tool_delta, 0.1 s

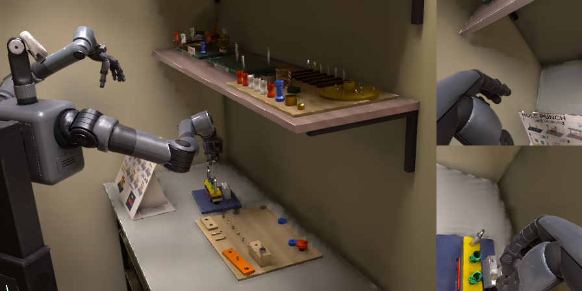R -81 752 1986, -1 100 -1, 35 1 94, 15, tips 17 31 123, 25 62 125, 6 63 125, -13 41 60. L -471 423 2106, 0 100 0, -49 0 -87, 96, tips 17 13 122, 29 -106 123, 6 -107 125, -18 -107 121. Base. Camera 1779, -2 33 94, 100 7 0

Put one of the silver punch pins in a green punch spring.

R511513516500500501486t501506499i500496499m500498499r500500501 L500500500 B500500500
